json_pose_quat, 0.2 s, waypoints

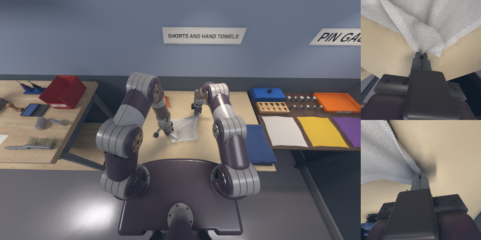R 566 -128 832, 3 0 -100, 100 0 3, 4. L 375 90 866, 1 0 -100, -70 -71 -1, 6. Base. Head 0 58. Camera 13 0 1623, 53 0 -85, 0 -100 0
{"right": {"position": [0.566, -0.128, 0.832], "rotation": [0.012, 0.708, 0.706, 0.012], "gripper": 0.004}, "left": {"position": [0.375, 0.090, 0.866], "rotation": [0.001, -0.926, 0.379, -0.006], "gripper": 0.006}, "base": [0.000, 0.000, 0.000], "head": [-0.001, 1.011]}

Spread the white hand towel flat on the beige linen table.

{"right": {"position": [0.567, -0.128, 0.832], "rotation": [0.013, 0.708, 0.706, 0.011], "gripper": 0.000}, "left": {"position": [0.355, 0.112, 0.861], "rotation": [0.000, -0.930, 0.367, -0.001], "gripper": 0.005}}
